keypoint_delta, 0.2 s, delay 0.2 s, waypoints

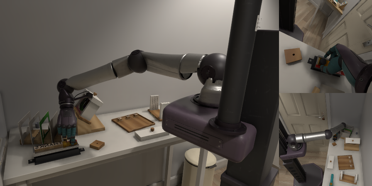R -276 469 812, 0 100 1, 31 1 -95, 19, tips 15 23 124, 15 70 125, 6 43 74, -10 40 66, -21 39 60. Base. Camera 533, 1 29 96, 100 -4 0

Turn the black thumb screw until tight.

R500500499502500494497500507t501505500i500495500m500500500r500501499l500500500 B500500500
